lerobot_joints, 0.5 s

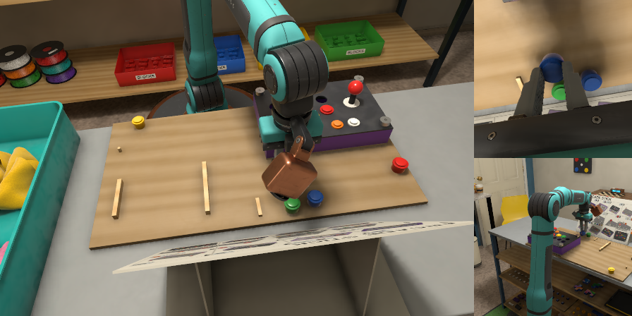R joints 5 7 97 0 75 15, 718 -46 88, 0 0 -100, 33 94 0, 23. Camera 1074 -308 610, -61 25 -75, 45 89 -6
{"j1.pos": 4.5, "j2.pos": 7.2, "j3.pos": 97.4, "j4.pos": 0.4, "j5.pos": 75.4, "j6.pos": 14.7, "grip.pos": 21}

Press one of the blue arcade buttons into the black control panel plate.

{"j1.pos": 1.0, "j2.pos": -2.3, "j3.pos": 101.3, "j4.pos": 0.4, "j5.pos": 81.0, "j6.pos": 18.3, "grip.pos": 10}
